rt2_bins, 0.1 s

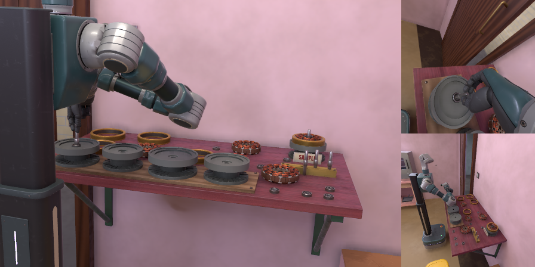R 337 125 126, -1 0 -100, 67 74 -1, 12, tips 17 34 123, 23 59 124, 5 63 123, -10 42 57, -22 41 52. Base. Camera -938 -638 478, 94 24 -24, 26 -96 4

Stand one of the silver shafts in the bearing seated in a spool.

0 128 128 135 128 128 128 189 128 128 128 128 128 128 128 127 128 128 128 129 128 128 129 128 128 128
